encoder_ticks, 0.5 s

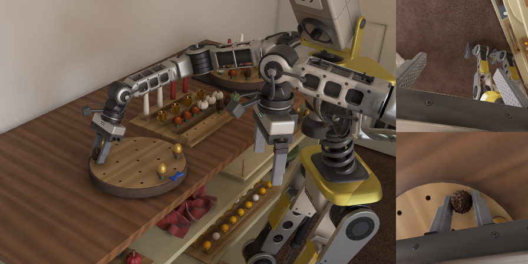R joints 72 32 -83 59 -100 55 -4, 639 -203 59, 37 22 -90, 51 -86 0, 31. L joints 7 115 19 119 125 -99 35, 295 341 356, 0 0 -100, 0 -100 0, 110. Torso joints 422. Base. Camera 608 1184 914, -17 -86 -49, -98 18 3
2871,2409,1108,2721,908,2676,2007,31,2123,3359,2268,3403,3470,926,2443,110,422,0,0,2048

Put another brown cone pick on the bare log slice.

2870,2404,1111,2709,916,2678,1996,42,2123,3359,2268,3403,3470,926,2443,110,422,0,0,2048
